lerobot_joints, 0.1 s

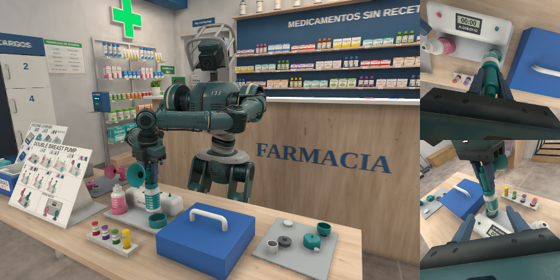R joints 33 40 -46 127 -144 57 22, 466 -48 214, 62 59 -51, 69 -72 0, 70. L joints 84 9 -79 59 -96 95 -132, 559 38 199, -6 -6 -100, 1 100 -6, 27. Torso joints 440. Base. Camera 1165 629 522, -84 -49 -23, -50 87 -2
{"right_j1.pos": 33.2, "right_j2.pos": 39.8, "right_j3.pos": -46.0, "right_j4.pos": 127.0, "right_j5.pos": -144.2, "right_j6.pos": 56.7, "right_j7.pos": 21.8, "right_grip.pos": 64, "left_j1.pos": 83.5, "left_j2.pos": 9.5, "left_j3.pos": -79.3, "left_j4.pos": 59.0, "left_j5.pos": -96.0, "left_j6.pos": 94.6, "left_j7.pos": -132.0, "left_grip.pos": 25, "t1.pos": 440.2, "forward.pos": 0.0, "left.pos": 0.0, "turn_left.pos": 0.0}

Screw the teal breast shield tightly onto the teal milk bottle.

{"right_j1.pos": 33.2, "right_j2.pos": 39.7, "right_j3.pos": -46.1, "right_j4.pos": 126.9, "right_j5.pos": -144.2, "right_j6.pos": 56.6, "right_j7.pos": 21.7, "right_grip.pos": 64, "left_j1.pos": 83.4, "left_j2.pos": 9.8, "left_j3.pos": -81.6, "left_j4.pos": 60.5, "left_j5.pos": -99.2, "left_j6.pos": 92.8, "left_j7.pos": -133.8, "left_grip.pos": 0, "t1.pos": 440.3, "forward.pos": -0.2, "left.pos": 0.1, "turn_left.pos": 0.0}
